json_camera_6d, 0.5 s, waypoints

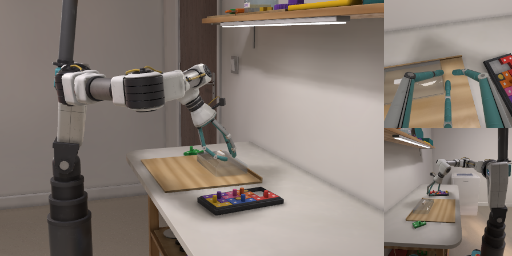R 130 92 1672, 55 80 24, -30 46 -83, 26, tips 0 -19 199, 17 10 199, -16 9 199. Camera 506, -1 -98 -19
{"arm": {"position": [0.130, 0.092, 1.672], "rotation": [0.775, -0.389, -0.498, -0.305, 0.460, -0.834], "gripper": 0.026, "thumb": [0.000, -0.019, 0.199], "index": [0.017, 0.010, 0.199], "middle": [-0.016, 0.009, 0.199]}}

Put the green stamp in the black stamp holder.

{"arm": {"position": [0.057, 0.054, 1.869], "rotation": [0.850, -0.167, -0.499, -0.338, 0.554, -0.761], "gripper": 0.026, "thumb": [0.000, -0.020, 0.199], "index": [0.016, 0.010, 0.199], "middle": [-0.016, 0.009, 0.199]}}
